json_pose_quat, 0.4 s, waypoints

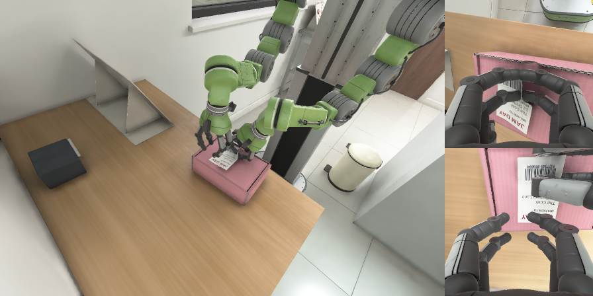R 598 -77 133, 0 0 -100, -10 99 0, 26, tips 18 -21 146, 18 21 147, -18 21 147, -18 -21 146. L 507 -37 91, -8 -41 -91, -15 90 -40, 0, tips 18 5 129, 18 -4 129, -18 -3 130, -18 9 132. Base. Camera 963 218 619, -57 -40 -72, -66 74 11
{"right": {"position": [0.598, -0.077, 0.133], "rotation": [0.000, 0.051, -0.999, -0.001], "gripper": 0.026, "thumb": [0.018, -0.021, 0.146], "index": [0.018, 0.021, 0.147], "middle": [-0.018, 0.021, 0.147], "ring": [-0.018, -0.021, 0.146]}, "left": {"position": [0.507, -0.037, 0.091], "rotation": [0.054, 0.067, -0.974, 0.209], "gripper": 0.000, "thumb": [0.018, 0.005, 0.129], "index": [0.018, -0.004, 0.129], "middle": [-0.018, -0.003, 0.130], "ring": [-0.018, 0.009, 0.132]}, "base": [0.000, 0.000, 0.000]}

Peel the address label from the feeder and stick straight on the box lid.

{"right": {"position": [0.594, -0.072, 0.126], "thumb": [0.018, -0.021, 0.147], "middle": [-0.018, 0.021, 0.146], "ring": [-0.018, -0.021, 0.147]}, "left": {"position": [0.508, -0.036, 0.087], "rotation": [0.030, 0.066, -0.975, 0.211], "thumb": [0.018, -0.012, 0.115], "index": [0.018, 0.023, 0.106], "middle": [-0.018, 0.023, 0.105], "ring": [-0.018, -0.020, 0.105]}, "base": [0.000, 0.000, 0.001]}
